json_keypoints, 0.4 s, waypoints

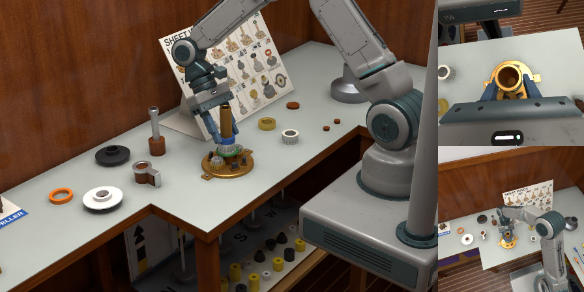R 446 141 87, -53 4 -85, 5 100 1, 49. Base. Camera -462 1132 806, 60 -64 -49, -74 -67 -4
{"arm": {"points": [508.8, 136.8, 189.2, 444.1, 106.7, 86.7, 447.4, 175.4, 87.6]}, "base": [0.0, 0.0, 0.000]}

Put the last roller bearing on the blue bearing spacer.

{"arm": {"points": [524.7, 129.8, 207.1, 460.1, 100.0, 104.5, 463.6, 168.7, 105.4]}}
